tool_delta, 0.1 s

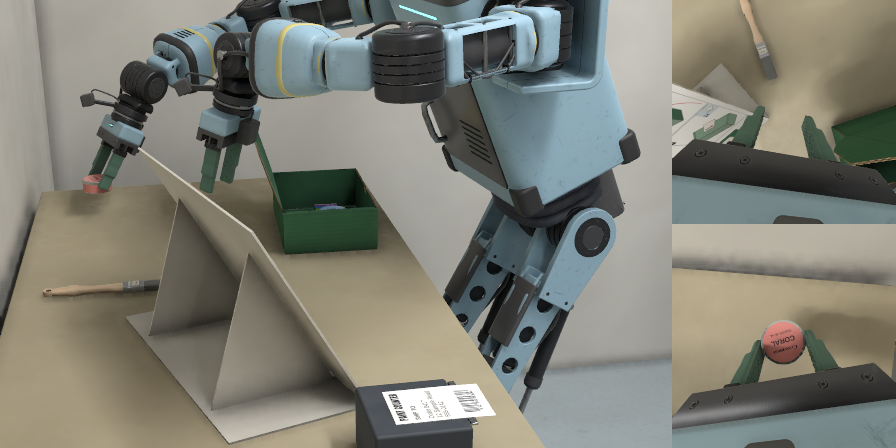R -469 598 1989, -44 86 -25, -50 0 87, 55. L -195 491 1625, -25 97 7, 41 3 91, 53. Base. Camera 671, 0 33 94, 100 1 0

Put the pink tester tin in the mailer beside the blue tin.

R500500501500500500495 L547481528509506477496 B500500500
